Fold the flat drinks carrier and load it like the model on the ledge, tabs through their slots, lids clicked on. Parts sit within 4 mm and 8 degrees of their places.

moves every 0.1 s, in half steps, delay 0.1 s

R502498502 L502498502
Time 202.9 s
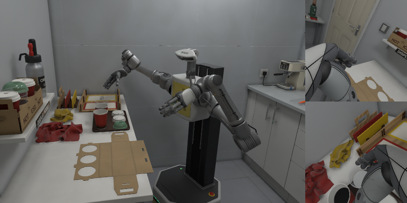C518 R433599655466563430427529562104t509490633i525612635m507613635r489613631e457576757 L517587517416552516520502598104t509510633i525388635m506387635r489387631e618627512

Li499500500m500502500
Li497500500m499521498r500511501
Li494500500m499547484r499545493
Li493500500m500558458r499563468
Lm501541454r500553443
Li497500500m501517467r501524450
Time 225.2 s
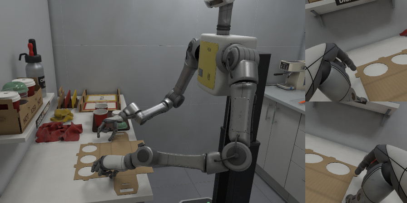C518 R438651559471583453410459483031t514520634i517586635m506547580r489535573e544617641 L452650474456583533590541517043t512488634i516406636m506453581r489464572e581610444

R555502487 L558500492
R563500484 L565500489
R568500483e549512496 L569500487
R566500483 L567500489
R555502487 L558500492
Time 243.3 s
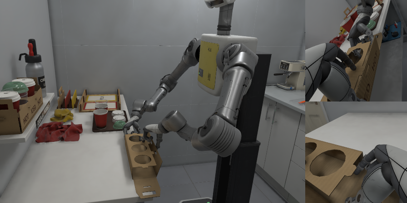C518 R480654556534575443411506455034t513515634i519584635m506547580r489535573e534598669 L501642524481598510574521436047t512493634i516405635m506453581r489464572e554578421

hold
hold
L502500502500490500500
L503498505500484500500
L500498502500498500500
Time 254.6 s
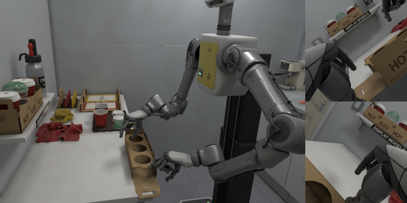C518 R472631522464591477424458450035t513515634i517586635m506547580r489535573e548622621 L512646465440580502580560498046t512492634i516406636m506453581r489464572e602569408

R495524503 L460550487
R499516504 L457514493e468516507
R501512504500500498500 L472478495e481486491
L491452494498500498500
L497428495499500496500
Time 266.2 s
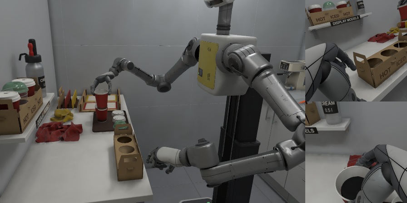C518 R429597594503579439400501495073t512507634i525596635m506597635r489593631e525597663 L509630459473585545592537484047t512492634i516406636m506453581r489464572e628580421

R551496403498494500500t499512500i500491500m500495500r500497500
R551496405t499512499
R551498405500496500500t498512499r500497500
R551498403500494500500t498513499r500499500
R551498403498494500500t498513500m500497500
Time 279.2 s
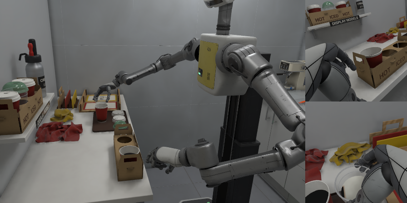C518 R415625657479577439405500533079t511507635i524605637m506601636r488601631e534563694 L509630459474585546591537484047t512492634i516406636m506453581r489464572e628580421

R504394499504498499500t499509500i500498500r500499500
R507396493504496499500t499510500i500496500m500494500r500498500
R512404476502492500500t499510500m500494499
R520422453500488500500t499509499
R533452424500484498500t499510499r500499500
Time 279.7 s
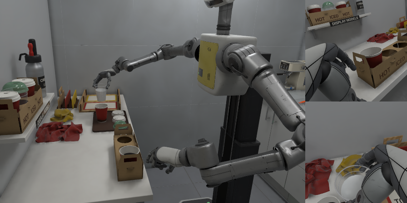C518 R416600654482579441404499529077t512508634i524603637m506600635r488599631e535546700 L509630459474585546591537484047t512492634i516406636m506453581r489464572e628580421

R540476405500484500500t499510500i501498500
R544490398500486500500t499510500m501493500r500498500
R546496398500488500500t499511500i500497500
R546498398500488500500t499511499
R546496398498488500500t498511499i500498500
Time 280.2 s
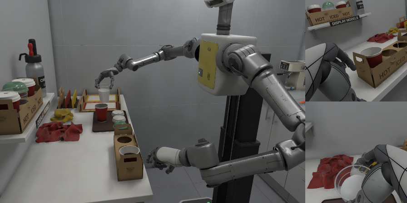C518 R427596630489579440401500517077t512508634i525602636m507600635r488597631e535548700 L509630459474585546591537484047t512492634i516406636m506453581r489464572e628580421

R546496396498488500500t498510499e483540483
R546498396500488500500t498510500m500492500e479544478
R546498398500488500500t498510500e476546474
R545496400498488500500t498510500e473546469
R546496398498488500500t498511499e470548464
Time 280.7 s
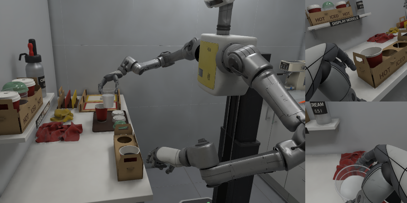C518 R437596605495579439400500508077t512508634i525602636m507600635r488597631e531559695 L509630459474585546591537484047t512492634i516406636m506453581r489464572e628580421

R546498398500490500500t498511499e464548459
R546496398500490500500t498511499e461548453
R546498398498488500500t498510500e460548449
R545498400498488500500t498510500e461546443
R545498400498488500500t498510500e460546438
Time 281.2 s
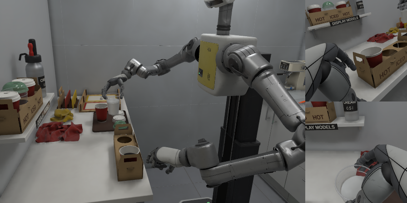C518 R450596576501579439400500497076t512508634i525602636m507600636r488597631e522572684 L509630459474585546591537484047t512492634i516406636m506453581r489464572e628580421

R545496400500488500500t498511499e457544432
R545498400500488500500t498510499e456542426
R543496400500490500500t498510499e458538422
R543496400498490500500t498510499e461534418
R545498400498488500500t498510500e464532415
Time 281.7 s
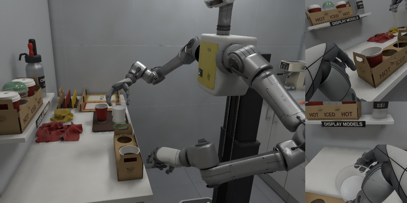C518 R460596551507579439401500489076t512508634i525602636m507600636r488597631e512584665 L509630459474585546591537484047t512492634i516406636m506453581r489464572e628580421

R543506402500490500500t497510500e470534412
R539522403500492500500t497510500e481538410
R532538408t497511499e494540414
R526554417498496500500t497511499e509542424
R520558428498498502500t497511499e515540434
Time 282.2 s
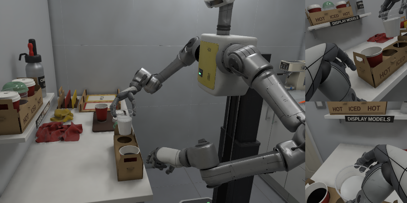C518 R470601525512579440402501481077t512508634i525602636m507600636r488597631e506594642 L509630458474585546591537484047t512492634i516406636m506453581r489464572e628580421

R515552448t497510499e517532450
R510536467t497510499
R504516487t497510500
Rt497511500
R501498504500500500500t497511500
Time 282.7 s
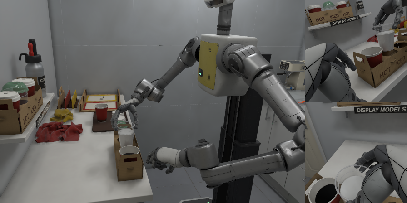C518 R473613512512579440402500480077t512508634i525602636m507600636r488597631e509601631 L509630458474585546591537484047t512492634i516406636m506453581r489464572e628580421

Rt497511499
R502496502t497510499
Rt497510499
Rt497510499
Rt497511499
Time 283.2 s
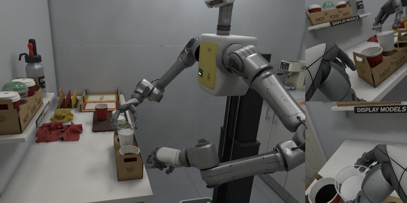C518 R473613512512579440402500480076t512508634i525602636m507600636r488597631e509601631 L509630458474585546591537484047t512492634i516406636m506453581r489464572e628580421

Rt497511499
R501518504t497510500
R503548509t497510500
R503570509t496510500
R503574507t496511499i501498500e534524506
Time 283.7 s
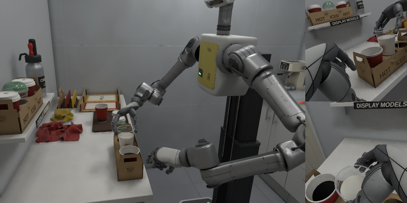C518 R473620512512579440402500480077t512508634i525602636m507600636r488597631e511603632 L509630458474585546591537484047t512492634i516406636m506453581r489464572e628580421

R502562502t496511499e526518502
R502546502t496511499e518512499
R501526504t496510499e512508500
R501508504t496510499e504504499
R501500504t496510500
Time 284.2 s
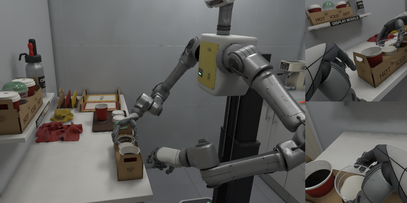C518 R473632512512579439402500480076t512508634i526602636m507600636r488597631e518607632 L509630458474585546591537484047t512492634i516406636m506453581r489464572e628580421

Rt496511500
Rt497510500m499494500
Rt499504500i500499500m500497500
Rt500500499i500501500m500500501
R502498502t500499500m500501500r500501500
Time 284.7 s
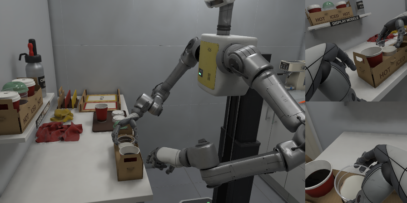C518 R473632513512579440402500480077t512508634i526602636m507600636r488597631e518608632 L509630458474585546591537484047t512492634i516406636m506453581r489464572e628580421

Ri500501500
R502496502t500499500i500501500m500501499r500502500
Rt500499500i500502500m500502500r500503500
R501480508t499494500i500506500m500505500r500507500
R497456516t498487500i499506500m500508500r500510500e480482513
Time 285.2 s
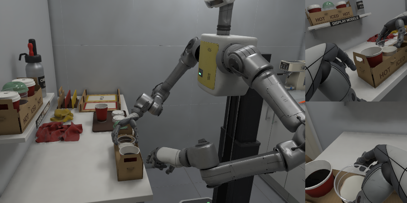C518 R473632513512579440402500480083t511505634i526605636m507603636r488599631e518608632 L509630459474585546591537484047t512492634i516406636m506453581r489464572e628580421

R494430523t498487499i499506499m499509499r500510500e466470519
R491412529500502500500t499490499m499506500r500509500e458462519
R483412542502502500500
R474420556504502501500
R467444576506504499500i500504499
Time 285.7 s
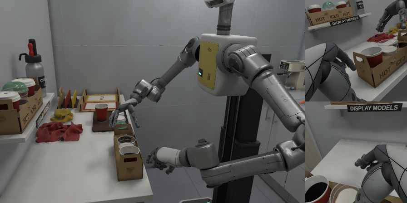C518 R470613520511579440402500482104t509489633i525608636m506612635r488613632e511600638 L509630459474585546591537484047t512492634i516406636m506453581r489464572e628580421

R462472593508506499500e488454571
R459490601508506501500e501454579
R458496602508506501500e507456578
R461496601508506501500e512456575
R459498601510506502500
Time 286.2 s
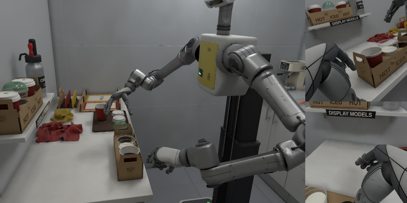C518 R459608545508583445401500487104t509489633i525612635m506612636r488613632e509588656 L509630459474585546591537484047t512492634i516406636m506453581r489464572e628580421

R457498600510506502500
R459498601508508499500
R458498602508508499500
R458498602510506502500e519444558
R459498601510506502500e517442554
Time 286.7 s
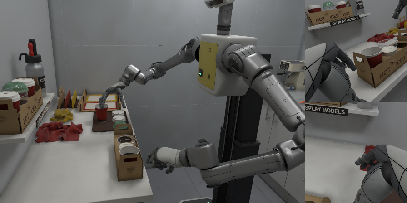C518 R449608569505587451400501493104t509489633i525612635m506612636r488613632e514577674 L509630459474585546591537484047t512492634i516406636m506453581r489464572e628581421

R459498601508508501500e520446548
R459500601508508501500
R459502601508506501500
R459508601508506499500
R459512601508506499500
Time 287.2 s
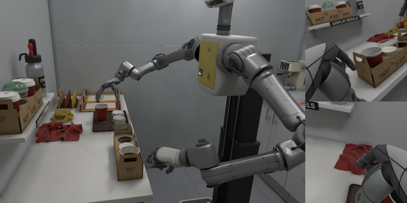C518 R436608598501591458400501499104t509489633i525612635m506612636r488613632e519563687 L509630459474585546591537484047t512492634i516406636m506453581r489464572e628581421

R459514599508506501500
R459516599508506501500
R459518597506506501500
R460518595506506501500e504472511
R468514582506504501500e499478506
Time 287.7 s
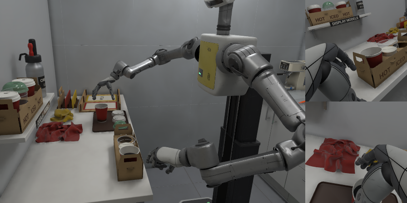C518 R426613621500593463400501503104t509489633i525612635m506612636r488613632e523554692 L509630459474585546591537484047t512492634i516406636m506453581r489464572e628581421

R477510561506502501500e496488501
R486504534504502503500
R496500513
hold
hold
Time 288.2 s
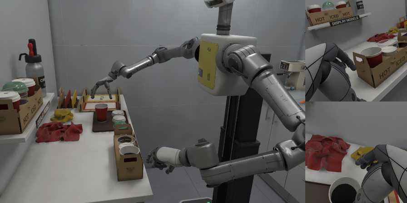C518 R420615635498594466400500505104t509489633i525612635m506612636r488613632e523551693 L509630459474585546591537484047t512492634i516406636m506453581r489464572e628580421

R503520494
R502544490
R502558488
R502558490
R504550490
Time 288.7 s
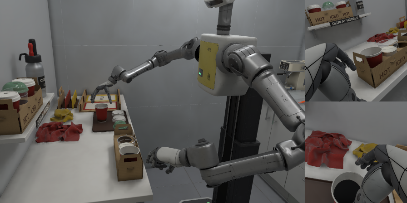C518 R420625633498594466400500505104t509489633i525612635m506612636r488613632e523557691 L509630459474585546591537484047t512492634i516406636m506453581r489464572e628580421

R503538492500500500500
R503520496
hold
hold
hold
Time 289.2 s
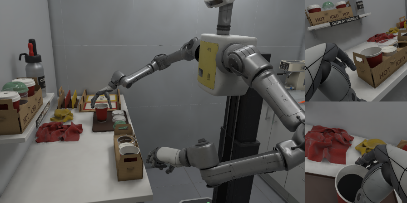C518 R420632632498594466400500505104t509489633i525612635m506612636r488613632e523563689 L509630459474585546591537484047t512492634i516406636m506453581r489464572e628580421

Rt501506501i500497501m500497500r500496500
Rt501509501i500494500m500493500r500493500
Rt502511501i500491500m500490500r500490500
Rt502511500i500491499m500489500r500490500
Rt502510500i500491500m500489500r500489500
